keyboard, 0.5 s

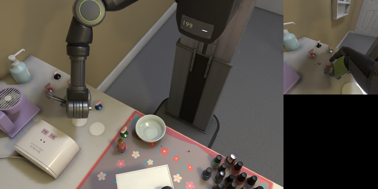R -297 845 586, -64 75 14, 35 12 93, 18, tips 16 27 113, 18 72 113, 7 50 71, -12 46 63, -26 44 58. Camera 876, 0 81 59, 100 0 0

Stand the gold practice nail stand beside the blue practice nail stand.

> a1 x15 thumb 0 11 0 index 1 -13 -1
